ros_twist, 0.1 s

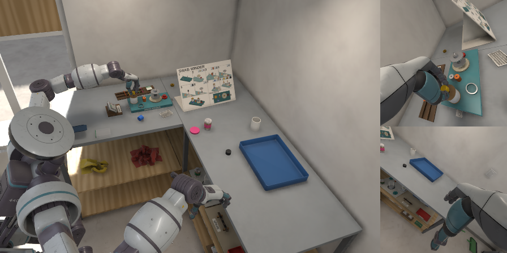R 661 -496 315, 0 0 -100, 100 0 0, 119, tips 21 -14 152, 30 130 154, 6 130 155. L 767 672 116, 1 0 -100, -91 -42 -1, 15, tips 22 -40 153, 34 -76 155, 9 -75 154. Base. Camera 212 -1084 1387, 38 65 -66, 88 -48 4

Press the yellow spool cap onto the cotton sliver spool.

right_twist: {linear: {x: 0.000, y: 0.000, z: 0.000}, angular: {x: 0.00, y: 0.00, z: 0.00}}
right_gripper: {position: 0.119}
right_thumb: {thumb_x: 0.000, thumb_y: 0.000, thumb_z: 0.000}
right_index: {index_x: 0.000, index_y: 0.000, index_z: 0.000}
right_middle: {middle_x: 0.000, middle_y: 0.000, middle_z: 0.000}
left_twist: {linear: {x: 0.000, y: 0.000, z: -0.023}, angular: {x: 0.00, y: 0.00, z: 0.00}}
left_gripper: {position: 0.000}
left_thumb: {thumb_x: 0.000, thumb_y: 0.000, thumb_z: 0.000}
left_index: {index_x: 0.000, index_y: 0.000, index_z: 0.000}
left_middle: {middle_x: 0.000, middle_y: 0.000, middle_z: 0.000}
cmd_vel: {linear: {x: 0.000, y: 0.000}, angular: {z: 0.00}}
